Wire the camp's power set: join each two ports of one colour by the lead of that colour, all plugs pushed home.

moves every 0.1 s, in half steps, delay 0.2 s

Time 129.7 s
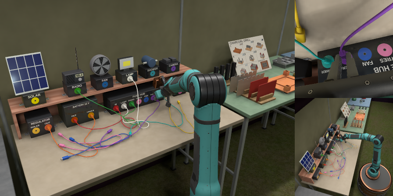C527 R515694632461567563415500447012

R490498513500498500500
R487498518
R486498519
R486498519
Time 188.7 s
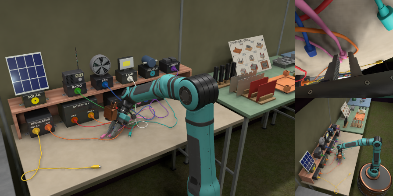C527 R453702542454574451573500432014

hold
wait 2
R501482499
R503464500
R511438506500504500500
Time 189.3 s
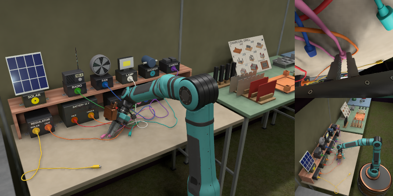C527 R453701542454574451573500432014

R521420516500510500500
R535408528500518500500
R548406540499526501500
R560408553499532501500
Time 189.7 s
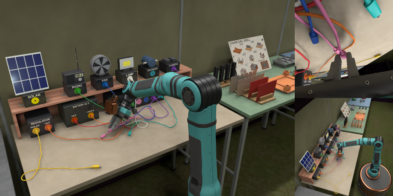C527 R455690544452574453570500428014

R569410561499536501500
R576414569500540503500
R579416572500544503500
R583420574501546503500
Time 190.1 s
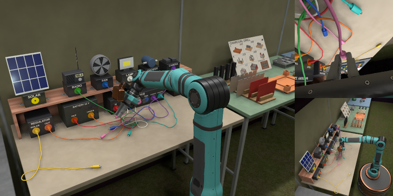C527 R466675554442573463554500416014

R582426575500548500500
R578436574500550500500
R573448573499550502500
R567458570501550502500
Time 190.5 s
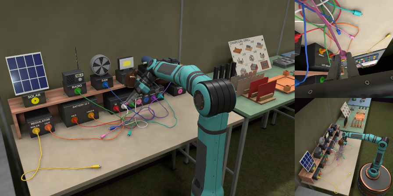C527 R481661569433572482525500403014

R561468567502550502500
R556480563502550502500
R550492562502550502500
R542504558502550502500
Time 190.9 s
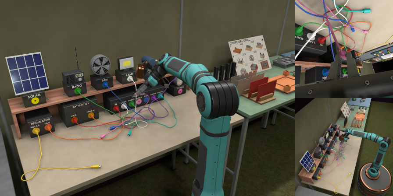C527 R491656579430571500500500400014

R538512555502550500500
R532524550502550500500
R525536548502548502500
R520548544502550501500
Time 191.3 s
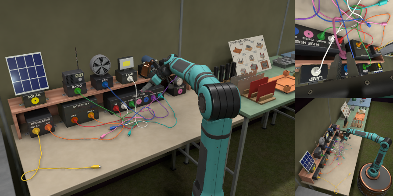C527 R498659590433570523468500405014

R514558544503550501500
R507570539503550501500
R503578537503548501500
R497584535501548502500
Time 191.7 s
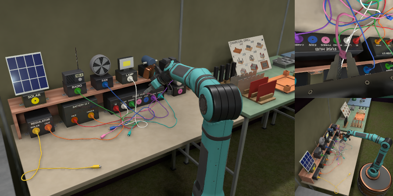C527 R500669597441569542442500418014

R495584539503546500500
R487586543503544500500
R483582551503540500500
R474572557502532501500
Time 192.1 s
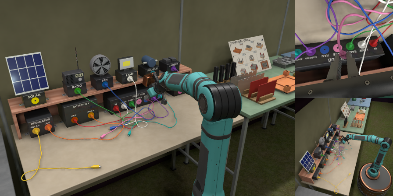C527 R500681604452569555425500434014

R470560562502524501500
R468540556
R474524543
R482510524
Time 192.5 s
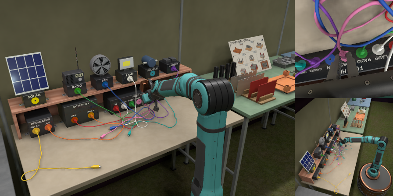C527 R494693615461568562415500447014

hold
hold
hold
hold
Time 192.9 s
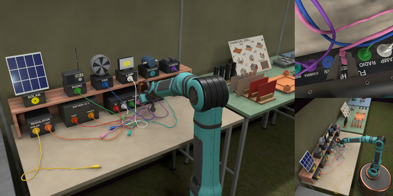C527 R493694617461568562415500447014

hold
R496498507500502500500
R492498514
R488498519500502500500
R489498519
R488496521
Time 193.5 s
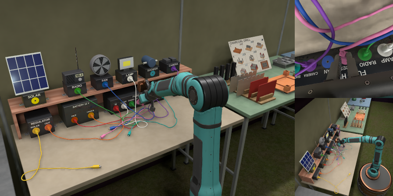C527 R492694619462568563414500448014

R487498522502500501500
R485500526505500503500
R483502527507502504500
R484504526507502504500
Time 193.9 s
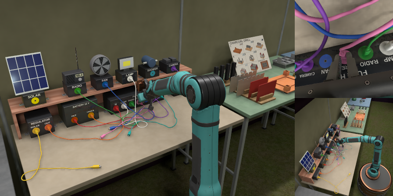C527 R490694622462568562414500448014

R486502524
hold
R487502522
R491502515
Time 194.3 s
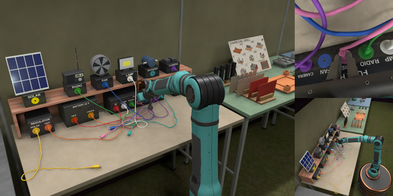C527 R489694622462568563414499448014

R496500507504500500500
R501498503503500499500
R504498498501502498500
hold
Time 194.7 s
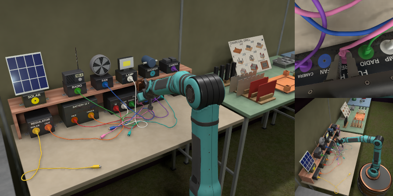C527 R489694622462568562415500448014

hold
R501498498500500500500
hold
hold
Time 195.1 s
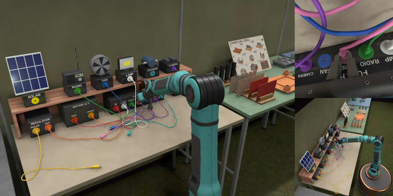C527 R489694622462568563414500449014

hold
R504498498500500500514
hold
hold
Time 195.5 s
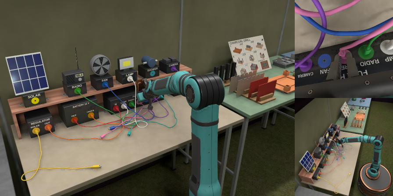C527 R490694622462568563414500448022

hold
R504492493
R509486485
R518472466500498500500
R523456446500494500500
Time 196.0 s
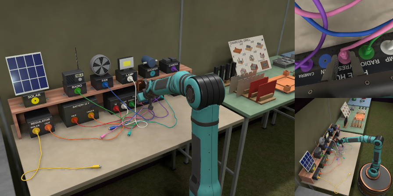C527 R490694622462568563414500448028

R525442428500488500500
R523434418500482500500
R515430410500474500506
R509428405500466500500
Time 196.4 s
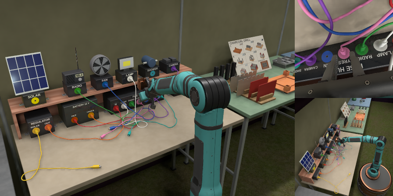C527 R494687613460568561417500445028

R503424398500460500500
R501422395500456500500
R497422394499454501500
R494424395499454501500
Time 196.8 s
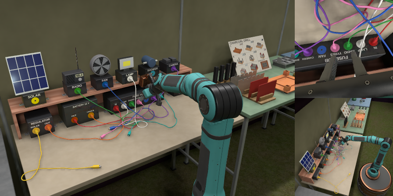C527 R495673595447568551431501428034

R491428401498452501500
R488436405500452500500
R484444411500450500500
R480452415500450500500
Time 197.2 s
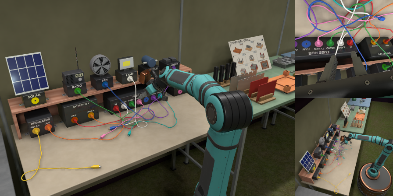C527 R494661578435568535453500412034

R476460421498450501500
R472468427498452501500
R469476434498452501500
R467484439498452500500
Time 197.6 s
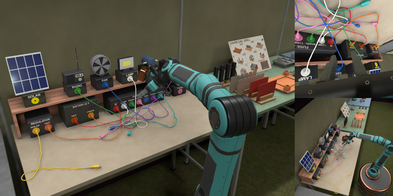C527 R490654564428568515480501402034

R464492446498452500500
R459500453498450500500
R454508458500450500500
R451516462500450500500
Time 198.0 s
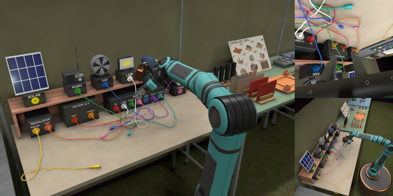C527 R484653555427568495508500400034

R448524470500452500500
R446532476498452500500
R443540483498452499500
R438546487498452499500
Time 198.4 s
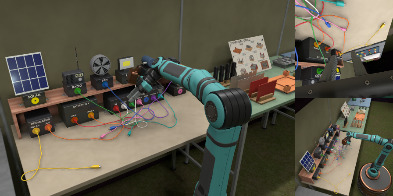C527 R476656549432569475535501406034

R435554492499452502500
R432560495499452502500
R432566499499452502500
R428574499500452500500
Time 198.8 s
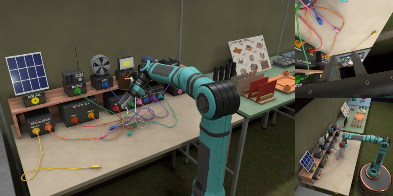C527 R465665548442568456560500420034

R430580498500454500500
R432586494500458500500
R444580490500466500500
R460564488500478500500
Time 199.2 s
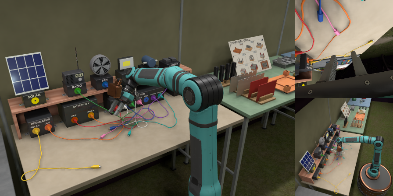C527 R454677548454568443578500437034

R480540489500488500500
R493518493
hold
hold
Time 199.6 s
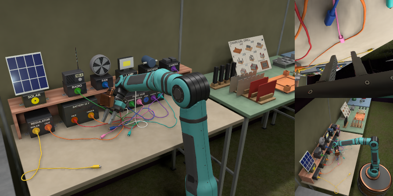C527 R447688546462568438585500448034

hold
R499504494500500500487
R494514487
R487530475
R484544465
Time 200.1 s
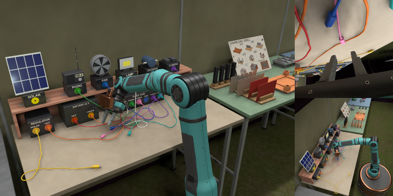C527 R447689546462568438585500448023

R483552464
R487552471
R492544484499500503500
R498532492
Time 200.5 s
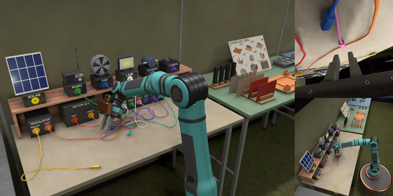C527 R444696541462568438585500448021

R501518497
R502506499500500500500
hold
R502498499500500500479
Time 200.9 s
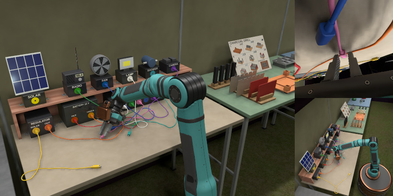C527 R443702539462568437585500448021

hold
hold
hold
hold
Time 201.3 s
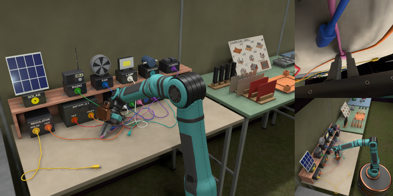C527 R443702539462568437585500448012

hold
R502482499
R503466498
R508438502500502500500
R515416505500506500500
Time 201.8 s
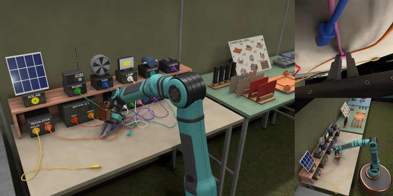C527 R443699539462568437585500448012

R525400510500510500500
R533394515500514500500
R542392521500518500500
R547390523500520500500
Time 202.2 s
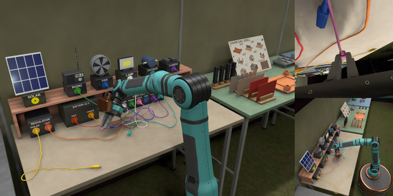C527 R446685541459568439583500444012

R553388526500522500500
R558386529500524500500
R559384531501526502500
R563384532501526501500
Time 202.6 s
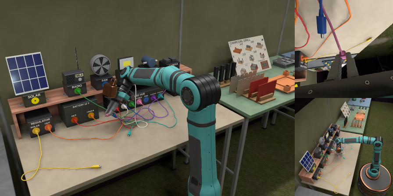C527 R456664546450568446574500432012

R567384536500528500500
R570386537500530500500
R573386541500532500500
R576390543500534500500
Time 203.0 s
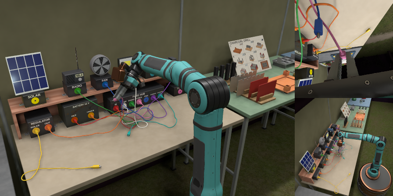C527 R467645553442568455561500421012

R579394548500534500500
R581400551500536500500
R585406557500538500500
R590414561500540500500
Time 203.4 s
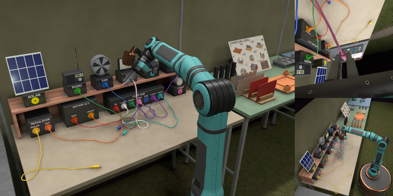C527 R480628561434568468544500410012

R595426567500544500500
R601436573502546501500
R603452578502546501500
R604468582502548500500
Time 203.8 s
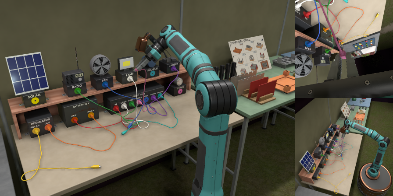C527 R496615573428567485520500402012

R605488587500548500500
R604504589500548498500
R602522591502548498500
R598538592502546498500
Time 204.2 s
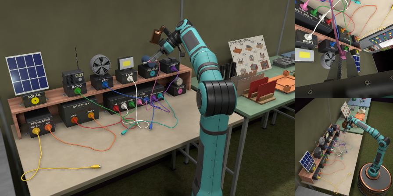C527 R512613586426567503496499400012

R595554590502544500500
R589566588502542500500
R585576584500540500500
R579582580501540497500
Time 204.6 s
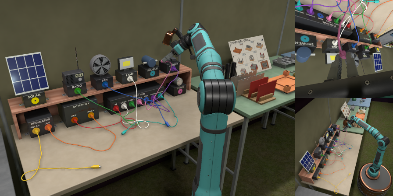C527 R530622603430567524468500405012

R574588579501538497500
R571594576501536497500
R568600575502532499500
R565604573500532500500
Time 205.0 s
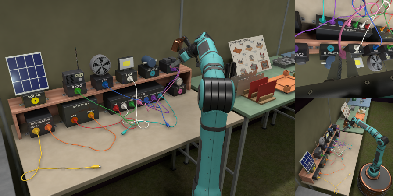C527 R541635615436567537450500413012

R561606570502530499500
R559608566500530497500
R556610566500528497500
R551608564502526499500
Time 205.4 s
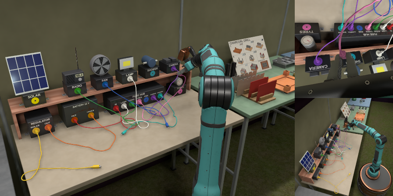C527 R553655629444567549434500425012

R548608564500526500500
R545602563500524500500
R540600562500524500500
R535592563501522498500
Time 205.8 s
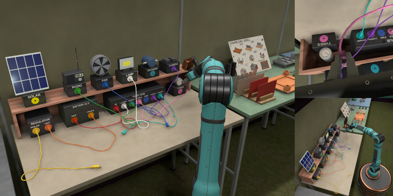C527 R561671639451567555425499434012

R526588563501520498500
R518582562501516498500
R503572564501512498500
R491560562501510498500
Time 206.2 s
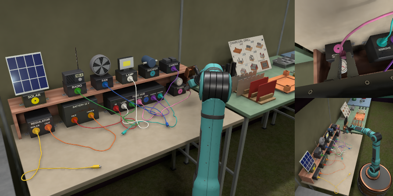C527 R566687650458567561418500443012

R482544553
R480528539
R483514523
hold
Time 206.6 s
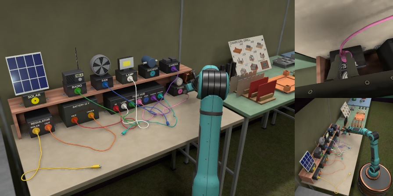C527 R564696660461567563415500447012

hold
hold
hold
hold
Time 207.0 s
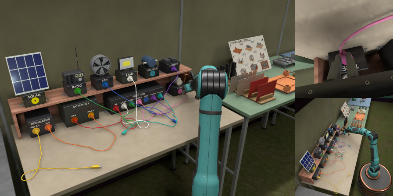C527 R563697661461567563415500447012

hold
R497496498
hold
hold
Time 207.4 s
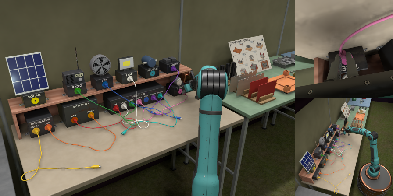C527 R563697661461567563415500447012

R499496497
hold
hold
hold
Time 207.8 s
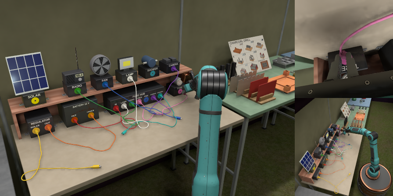C527 R563697661461567563415500447012

hold
hold
hold
hold
